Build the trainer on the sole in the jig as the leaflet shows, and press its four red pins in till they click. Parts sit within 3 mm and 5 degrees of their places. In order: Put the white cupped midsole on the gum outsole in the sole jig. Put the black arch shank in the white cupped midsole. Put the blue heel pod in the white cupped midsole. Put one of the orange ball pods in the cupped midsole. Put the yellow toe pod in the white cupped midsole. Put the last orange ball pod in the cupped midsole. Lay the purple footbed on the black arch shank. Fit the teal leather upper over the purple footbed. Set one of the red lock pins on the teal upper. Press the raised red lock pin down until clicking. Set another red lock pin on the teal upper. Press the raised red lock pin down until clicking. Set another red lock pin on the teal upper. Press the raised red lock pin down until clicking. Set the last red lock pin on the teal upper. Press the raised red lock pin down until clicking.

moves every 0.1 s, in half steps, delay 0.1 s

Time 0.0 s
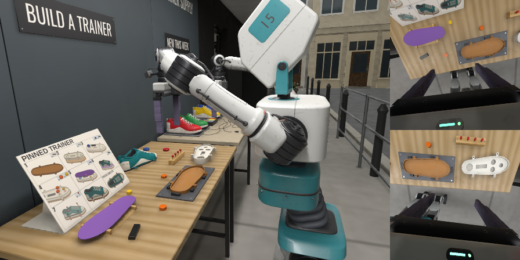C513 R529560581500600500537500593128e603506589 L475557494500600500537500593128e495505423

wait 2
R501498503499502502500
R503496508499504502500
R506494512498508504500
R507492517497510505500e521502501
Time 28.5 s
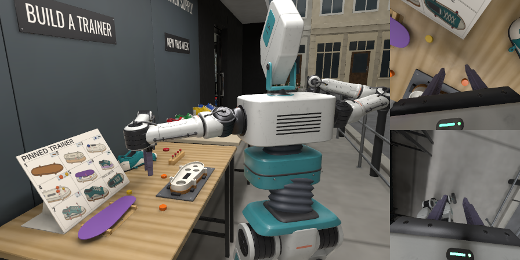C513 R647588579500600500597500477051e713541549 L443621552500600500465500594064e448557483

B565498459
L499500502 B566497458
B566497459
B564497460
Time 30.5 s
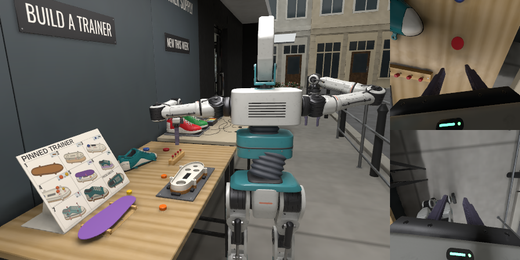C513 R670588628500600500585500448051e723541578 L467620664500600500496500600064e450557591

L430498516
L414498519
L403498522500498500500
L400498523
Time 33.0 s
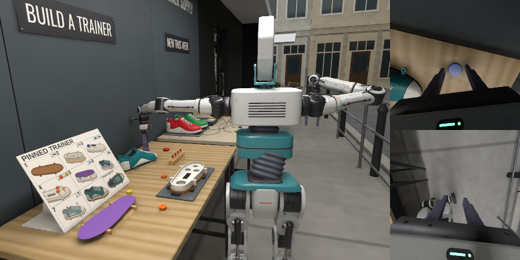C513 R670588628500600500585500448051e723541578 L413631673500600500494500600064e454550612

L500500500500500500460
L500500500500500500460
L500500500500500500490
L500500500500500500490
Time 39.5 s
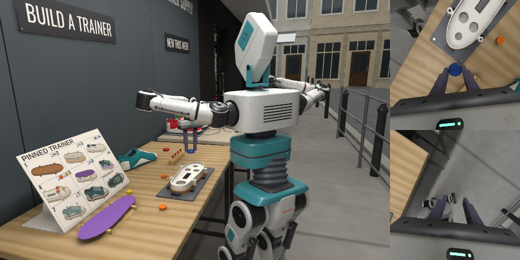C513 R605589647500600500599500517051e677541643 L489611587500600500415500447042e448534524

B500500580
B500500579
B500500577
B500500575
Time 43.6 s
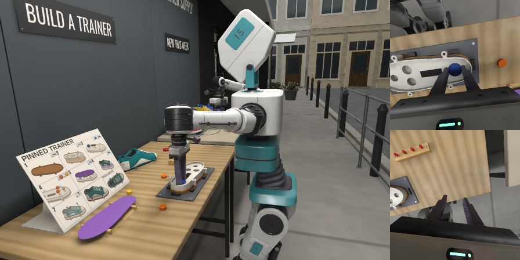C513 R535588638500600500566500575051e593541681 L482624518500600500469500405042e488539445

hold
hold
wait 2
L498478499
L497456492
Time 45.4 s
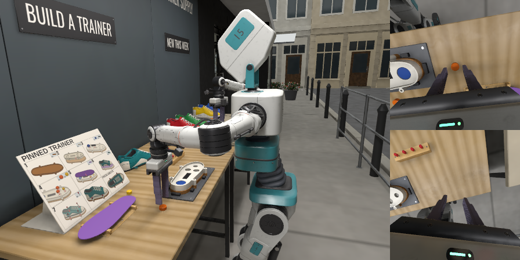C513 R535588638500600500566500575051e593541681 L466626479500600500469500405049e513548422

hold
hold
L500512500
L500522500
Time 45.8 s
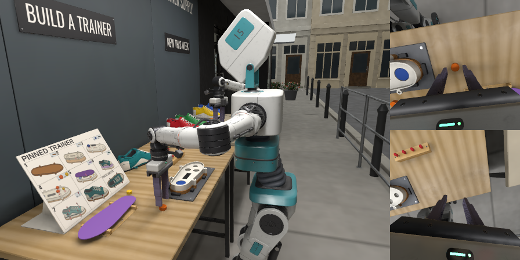C513 R535588638500600500566500575051e593541681 L466626479500600500469500405049e513548422

L500524500
L500520500
L500512500
hold
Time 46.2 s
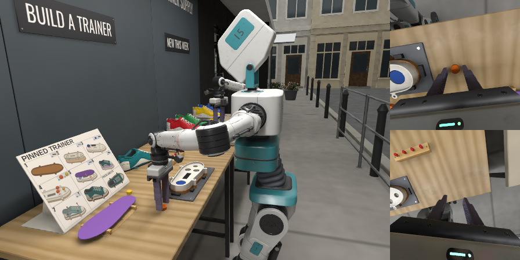C513 R535588638500600500566500575051e593541681 L466631479500600500469500405049e512549422

hold
L500500500500498500460
L500500500500498500460
L500500500500500500460
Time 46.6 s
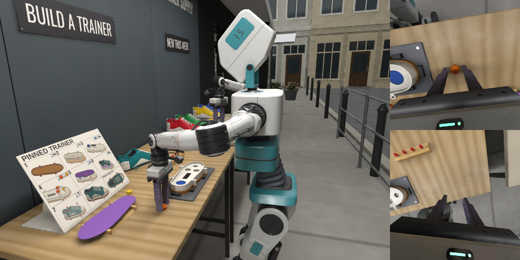C513 R535588638500600500566500575051e593541681 L466631479500600500470500405036e512549422

L500500500500500500464
hold
hold
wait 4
L502480501
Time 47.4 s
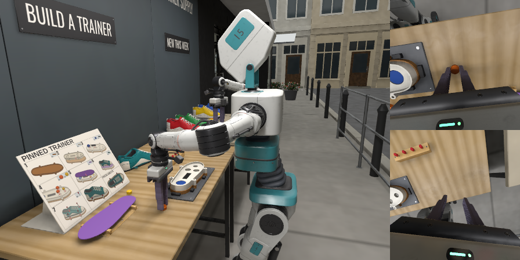C513 R535588638500600500566500575051e593541681 L466631479500600500470500405028e512549422

L504456506
L509438522
L518432542
L526438561e467474522
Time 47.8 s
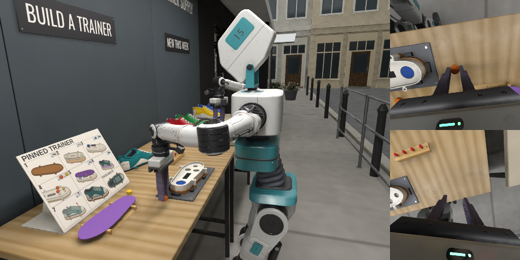C513 R535588638500600500566500575051e593541681 L468619484499600500470500405028e511547423

L533452575e457464530
L537466584e451460538
L539476590e444466547
L539482590e442470556
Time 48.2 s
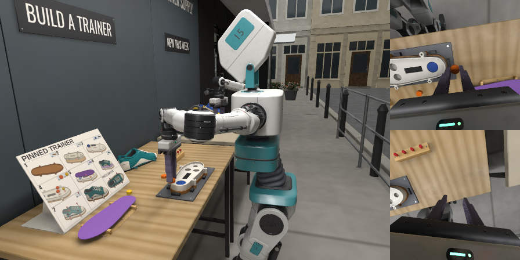C513 R535588638500600500566500575051e593541681 L476610503499600499470499405028e500539432

L541488591e443468564
L538494591e445466573
L538496591e448466581
L538498591e451472588
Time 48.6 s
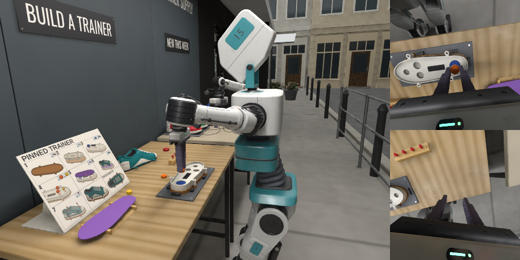C513 R535588638500600500566500575051e593541681 L485608523500600499470499405028e487531449

L540502592e456478596
L540506592e463480600
L539510590
L535522581
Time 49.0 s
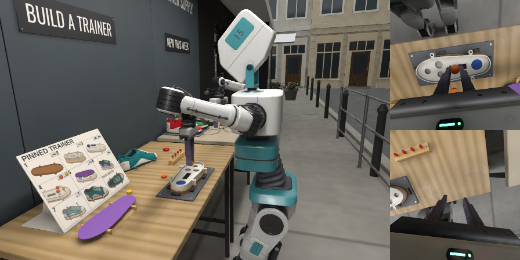C513 R535589638500600500566500575051e593541681 L494610543500600499470499405028e479526472

L530534567
L516538541
L505534513
L500520500
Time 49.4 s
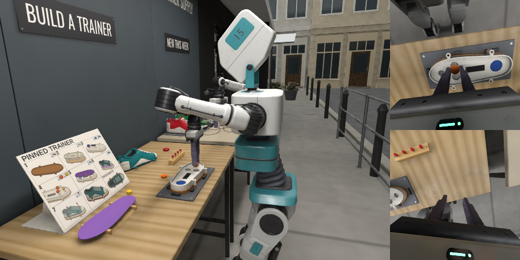C513 R535589638500600500566500575051e593541681 L498617553500600499470499405028e476529485

L500506500
L500500500
hold
L500502500
L500512500500502500500
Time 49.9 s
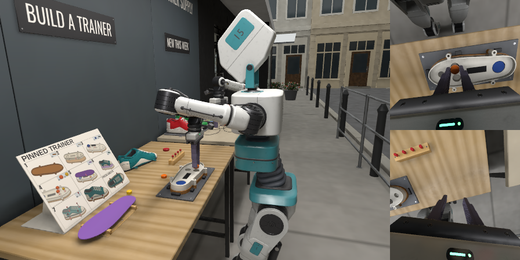C513 R535588638500600500566500575051e593541681 L499618553500600500470500405028e476530485

L500522500
L500524500
L501522498
L500512500
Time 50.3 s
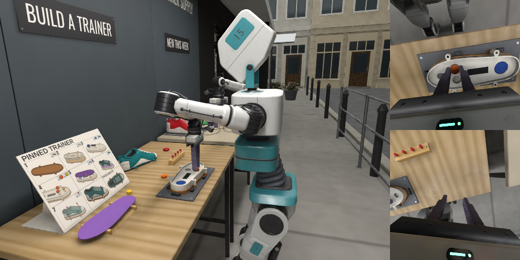C513 R535588638500600500566500575051e593541681 L499623553500600500469500405028e475533486

hold
L500500500
hold
L500500500500500500510
L500500500500500500507
hold
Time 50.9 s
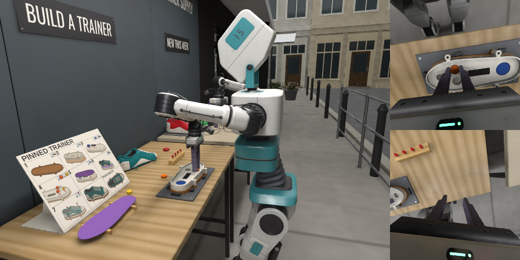C513 R535588638500600500566500575051e593541681 L499624553500600500469500405028e475533486

hold
hold
hold
hold
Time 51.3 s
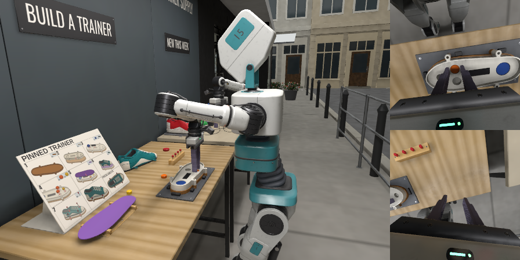C513 R535588638500600500566500575051e593541681 L499624553500600500469500405035e475533486

hold
L498480499
L493460497
L468456483
L440464467500500500509
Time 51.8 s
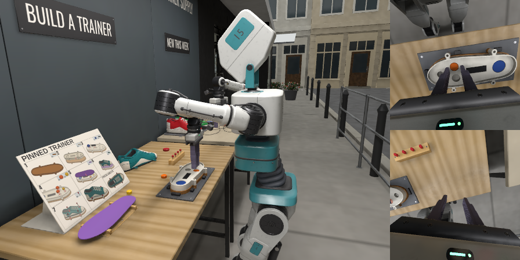C513 R535589638500600500566500575051e593541681 L496617551500600500469500405035e476530481

L421474460
L415486455e512500442
L413494454
L413498454
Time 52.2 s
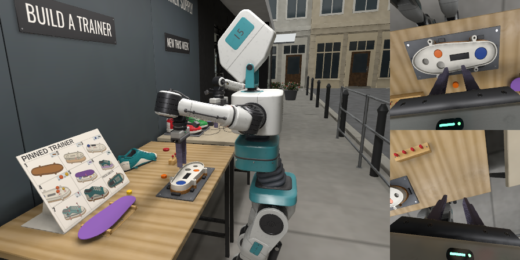C513 R535588638500600500566500575051e593541681 L477613542500600500469500405044e479530468

L413502454
L413502454
L413504454
L413506454
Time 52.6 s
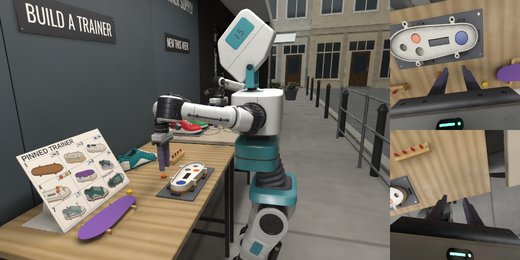C513 R535588638500600500566500575051e593541681 L458613531501600500469500405044e480534461

L414508457
L415510455
L415514455
L416518458
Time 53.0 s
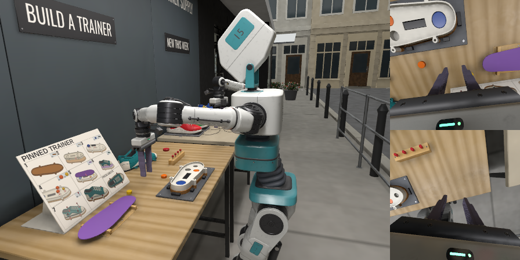C513 R535588638500600500566500575051e593541681 L438616521501600500469500405044e480538460

L423528461e492510516
L436538467e491514518
L460538481e491522514
L486534493e495518506
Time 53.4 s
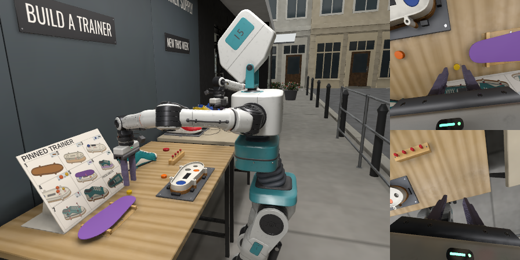C513 R535588638500600500566500575051e593541681 L425623514501600500469500405044e478542464

L497520501
hold
hold
hold
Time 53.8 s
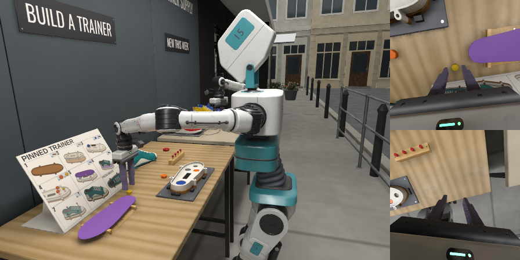C513 R535588638500600500566500575051e593541681 L424626514500600500469500405044e478543464

L501512498500498500500
L501524498
L501526498
L500520500
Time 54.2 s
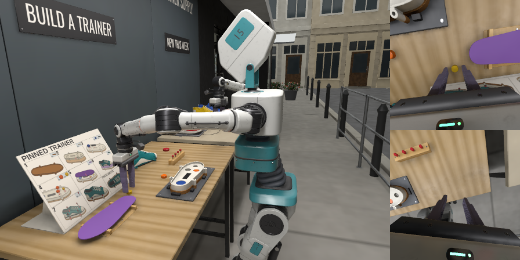C513 R535588638500600500566500575051e593541681 L425630514500600500470500405044e478544464

L502512501
hold
hold
L498498499500500500460
L498498499500500500460
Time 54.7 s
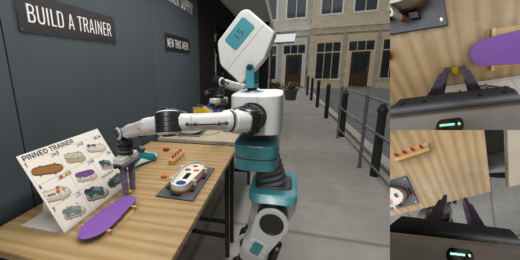C513 R535588638500600500566500575051e593541681 L425631514500600500470500405044e477545464

L500500500500500500460
hold
hold
L500500500500500500477
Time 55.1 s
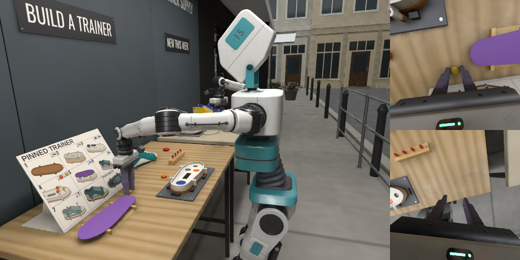C513 R535588638500600500566500575051e593541681 L425631514500600500470500405023e477545464

hold
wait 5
L503478504
L511456510
L532442522
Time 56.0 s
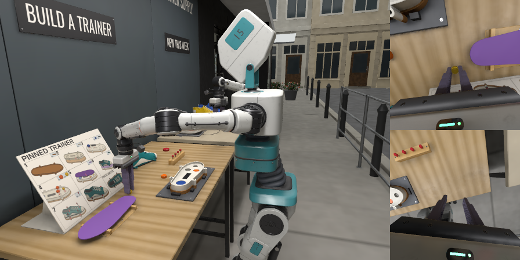C513 R535588638500600500566500575051e593541681 L425628515500600500470500405022e478543463

L554442539
L569450551
L577462557
L582474559e501472512
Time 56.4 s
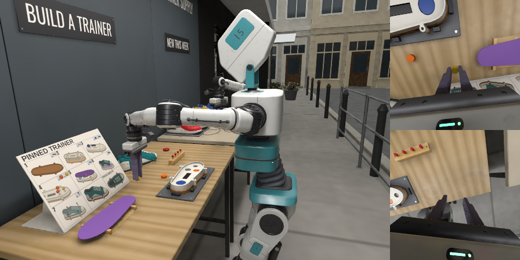C513 R535588638500600500566500575051e593541681 L438616524499600500470499405022e479537462

L584480560
L583484562
L583486562
L583490562
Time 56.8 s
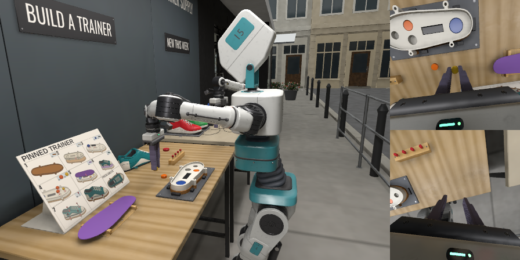C513 R535588638500600500566500575051e593541681 L457612537499600500470499405022e478532468

L585492563
L585494563
L583496562
L583498562
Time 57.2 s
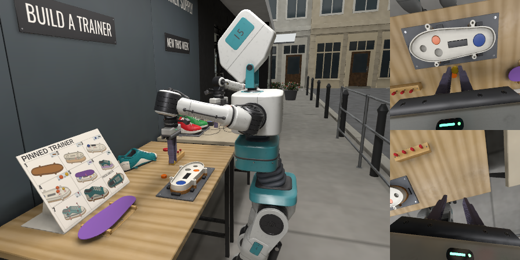C513 R535588638500600500566500575051e593541681 L476610551500600500470499405022e477529480

L584504560e499484571
L579516558
L569526551
L543534531
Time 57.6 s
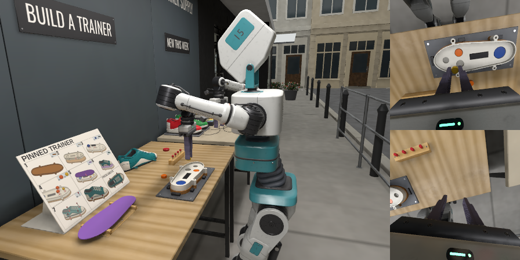C513 R535589638500600500566500575051e593541681 L494612564500600499470499405022e477527496

L515536511
L504524502
hold
hold
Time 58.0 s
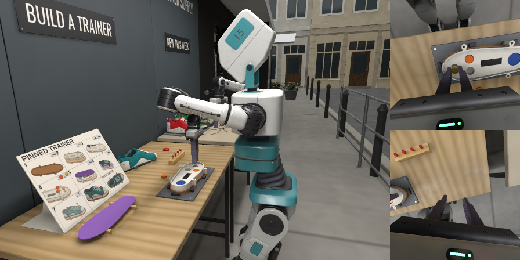C513 R535588638500600500566500575051e593541681 L498618567500600500470500405022e476530499

hold
L498512499500502500500
L500524500
L502526501
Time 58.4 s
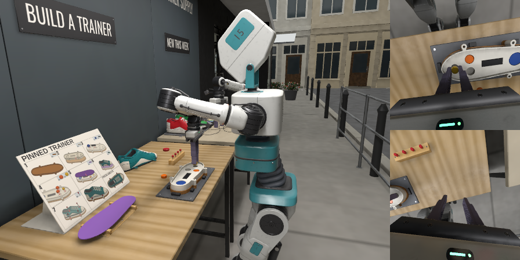C513 R535588638500600500566500575051e593541681 L498621567500600500469500405022e476531499

L500520500
L500512500
hold
hold
